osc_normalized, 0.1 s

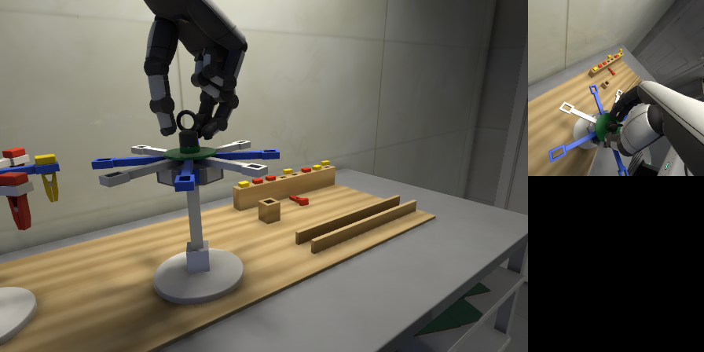R 564 356 266, -11 17 -98, 47 -86 -21, 38, tips 21 37 176, 34 96 178, 9 97 178, -14 59 83, -31 58 75. Base. Camera 64 407 329, 91 -31 -29, -33 -95 -2

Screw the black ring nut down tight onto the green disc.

[0.009, -0.003, 0.013, -0.005, 0.000, 0.324, 0.41, 0.000, 0.000, 0.000, 0.000, 0.000, 0.000, 0.000, 0.000, 0.000, 0.000, -0.021, 0.021, 0.002, -0.008, 0.032, 0.000, 0.000, 0.000]
